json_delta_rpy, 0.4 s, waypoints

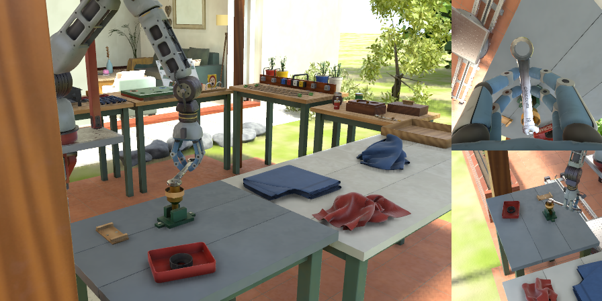R 580 293 131, -1 -1 -100, 82 58 -1, 12, tips 18 -17 147, 18 11 145, -18 13 145, -18 -16 146. Camera 1692 -491 590, -73 62 -29, 65 76 0

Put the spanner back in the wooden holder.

{"arm": {"position": {"x": 11.2, "y": 10.4, "z": 1.4}, "rotation": {"roll": 0.6, "pitch": -1.2, "yaw": -3.4}, "grip": 0.00, "thumb": {"thumb_x": 0.5, "thumb_y": 30.7, "thumb_z": -16.2}, "index": {"index_x": 0.0, "index_y": -35.0, "index_z": -22.8}, "middle": {"middle_x": 0.0, "middle_y": -35.5, "middle_z": -22.7}, "ring": {"ring_x": 0.0, "ring_y": 39.0, "ring_z": -23.7}}}
